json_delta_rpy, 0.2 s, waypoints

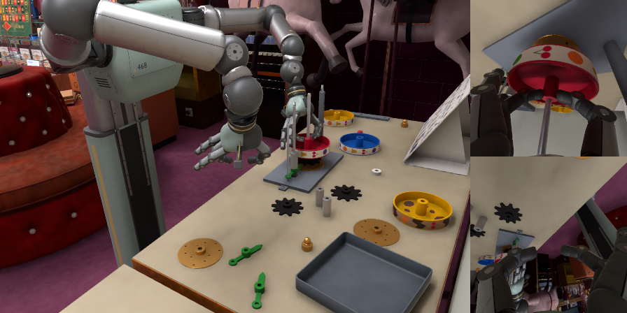R 522 -133 976, -34 37 -86, -82 -57 8, 34, tips 0 -27 129, 23 102 129, 0 25 131, -23 102 129. L 529 231 893, 40 -33 -85, 50 86 -10, 17, tips 0 20 129, 23 -78 145, 0 -14 131, -23 -78 145. Base. Camera 1003 -802 1385, -54 73 -43, 82 57 -6

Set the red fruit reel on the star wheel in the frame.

{"right": {"position": {"x": -0.1, "y": 0.0, "z": 0.1}, "thumb": {"thumb_x": 0.0, "thumb_y": -0.6, "thumb_z": 0.2}, "index": {"index_x": 0.0, "index_y": -0.1, "index_z": 0.1}, "middle": {"middle_x": 0.0, "middle_y": 0.1, "middle_z": -0.1}, "ring": {"ring_x": 0.0, "ring_y": -0.5, "ring_z": 0.4}}, "left": {"position": {"x": 0.6, "y": 1.1, "z": -20.3}, "rotation": {"roll": 0.0, "pitch": 0.0, "yaw": -0.2}, "grip": 0.02, "thumb": {"thumb_x": 0.0, "thumb_y": -18.4, "thumb_z": -12.8}, "index": {"index_x": 0.0, "index_y": -0.1, "index_z": -0.8}, "middle": {"middle_x": 0.0, "middle_y": 27.1, "middle_z": -19.5}, "ring": {"ring_x": 0.0, "ring_y": 0.4, "ring_z": 0.1}}, "base": {"forward": 0.1, "left": 0.0, "turn_left": 0.0}}
